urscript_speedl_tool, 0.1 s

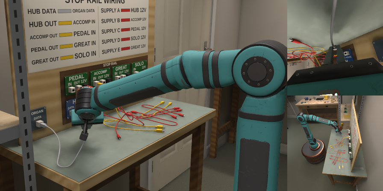R -213 453 1189, -18 64 75, -97 0 -24, 12. Base. Camera 1374, 0 27 96, 100 -1 0

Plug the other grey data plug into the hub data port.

speedl(in_tool([-0.071, -0.038, 0.028, -0.51, -0.05, -0.46]), a=5)
rq_move(255)
set_base([0.000, 0.000, 0.00])
